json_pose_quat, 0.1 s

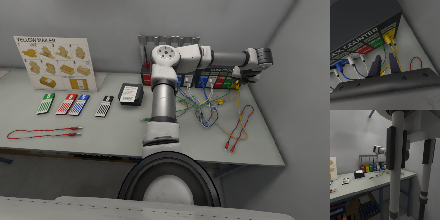R 789 -355 127, 47 -15 -87, -29 -96 1, 23. Base. Head 4 54. Camera 243 5 585, 59 4 -81, 6 -100 0
{"arm": {"position": [0.789, -0.355, 0.127], "rotation": [0.041, 0.957, -0.140, 0.252], "gripper": 0.023}, "base": [0.000, 0.000, 0.000], "head": [0.063, 0.944]}

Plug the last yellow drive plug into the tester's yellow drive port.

{"arm": {"position": [0.763, -0.321, 0.128], "rotation": [0.078, 0.927, -0.272, 0.245]}, "head": [0.060, 0.942]}
